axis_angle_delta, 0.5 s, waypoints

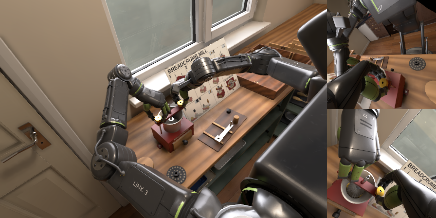R 492 -59 179, 1 0 -100, 100 0 1, 21, tips 15 29 124, 23 65 125, 6 65 124, -10 43 56, -22 41 51. L 494 64 179, 0 0 -100, 71 70 0, 21, tips 16 -28 124, 24 -64 125, 6 -63 125, -10 -42 56, -22 -41 51. Base. Camera 63 296 682, 62 -38 -69, -62 -77 -13

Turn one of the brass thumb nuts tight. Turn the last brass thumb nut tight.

right position: 0.1 0.0 0.0; rotation: -0.08 0.22 0.97 1.4; gripper: 0.7; thumb: 0.1 0.5 -0.1; index: 0.0 -0.1 0.0; middle: 0.0 -0.2 -0.1; ring: 0.0 0.0 0.0; little: 0.1 -0.1 0.1
left position: 0.1 0.0 0.1; rotation: -0.03 -0.22 0.98 1.8; gripper: 0.6; thumb: -0.1 -0.3 0.0; index: 0.0 0.3 -0.1; middle: 0.0 0.2 -0.1; ring: 0.0 0.0 0.0; little: 0.1 0.1 0.1
base: 0.0 0.0 0.0
